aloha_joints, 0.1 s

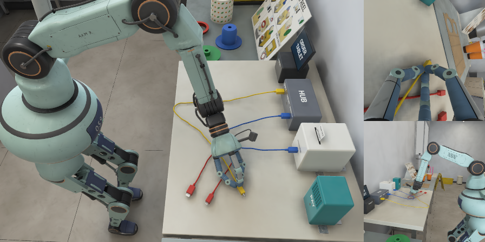R joints 2 56 102 74 -51 44, 538 -208 15, 34 -76 -55, -68 -61 41, 3, tips 0 -9 145, 8 5 145, -8 7 146. Torso joints 281. Base. Camera 434 -619 812, -7 63 -78, 100 5 -5
[0.035, 0.980, 1.775, 1.287, -0.888, 0.765, 0.02, 0.000, -0.009, 0.145, 0.008, 0.005, 0.145, -0.008, 0.007, 0.146, 0.281, 0.000, 0.000, 0.000]

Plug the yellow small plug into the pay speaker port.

[0.036, 0.973, 1.780, 1.293, -0.882, 0.758, 0.00, 0.000, -0.007, 0.144, 0.003, 0.002, 0.143, -0.003, 0.002, 0.143, 0.281, 0.000, 0.000, 0.000]
